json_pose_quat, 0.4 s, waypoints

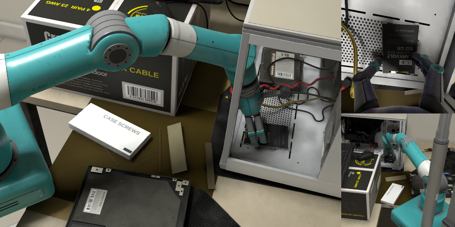R 647 -152 48, 27 -23 -94, -55 -83 5, 63, tips 0 -39 122, 10 34 123, -10 42 123. Camera 109 -675 846, 34 60 -72, 88 -48 2
{"arm": {"position": [0.647, -0.152, 0.048], "rotation": [0.075, 0.943, -0.280, 0.163], "gripper": 0.063, "thumb": [0.000, -0.039, 0.122], "index": [0.010, 0.034, 0.123], "middle": [-0.010, 0.042, 0.123]}}

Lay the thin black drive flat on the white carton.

{"arm": {"position": [0.647, -0.148, 0.043], "rotation": [0.078, 0.940, -0.292, 0.157], "thumb": [0.000, -0.041, 0.123], "index": [0.010, 0.035, 0.123], "middle": [-0.010, 0.038, 0.124]}}
